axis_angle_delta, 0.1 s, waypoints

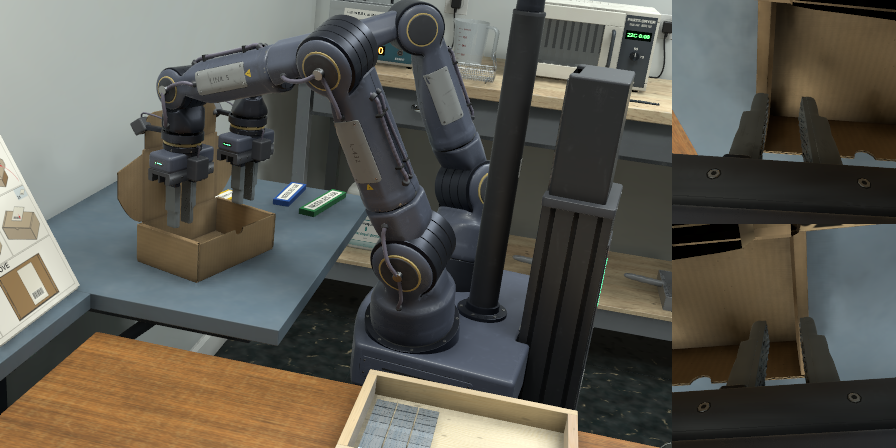R 432 52 97, 0 0 -100, -19 -98 0, 24. L 465 225 96, 0 0 -100, -19 -98 0, 24. Base. Camera -247 1470 617, 31 -89 -34, -93 -36 9

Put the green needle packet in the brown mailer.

right position: -0.1 -0.7 0.2; rotation: -0.02 0.03 1.00 2.3; gripper: 3.1
left position: -0.1 1.3 0.4; rotation: -0.77 0.38 -0.51 0.2; gripper: 3.7
base: 0.0 0.0 0.0
